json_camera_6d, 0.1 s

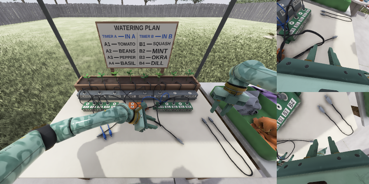R 402 100 468, -10 86 49, 90 29 -32, 34. L 87 175 515, 81 38 45, 9 68 -73, 37. Base. Head 0 43. Camera 574, 0 -73 -68
{"right": {"position": [0.402, 0.100, 0.468], "rotation": [0.419, -0.413, 0.809, 0.902, 0.291, -0.318], "gripper": 0.034}, "left": {"position": [0.087, 0.175, 0.515], "rotation": [0.580, -0.630, -0.517, 0.088, 0.679, -0.729], "gripper": 0.037}, "base": [0.000, 0.000, 0.000], "head": [-0.002, 0.750]}

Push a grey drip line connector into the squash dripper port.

{"right": {"position": [0.402, 0.100, 0.468], "rotation": [0.419, -0.413, 0.809, 0.902, 0.292, -0.318], "gripper": 0.034}, "left": {"position": [0.092, 0.179, 0.521], "rotation": [0.580, -0.632, -0.514, 0.090, 0.677, -0.731], "gripper": 0.037}, "base": [0.000, 0.000, 0.000], "head": [-0.002, 0.750]}
